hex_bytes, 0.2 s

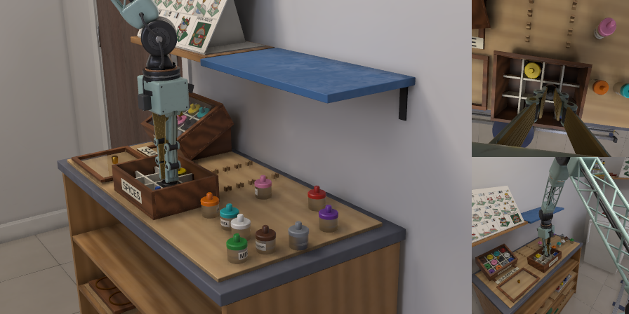R -189 572 1572, 0 100 0, 54 0 -84, 21. Base. Camera 1480, -1 33 95, 100 4 0

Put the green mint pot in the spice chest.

7F4884708800800800E21800800800
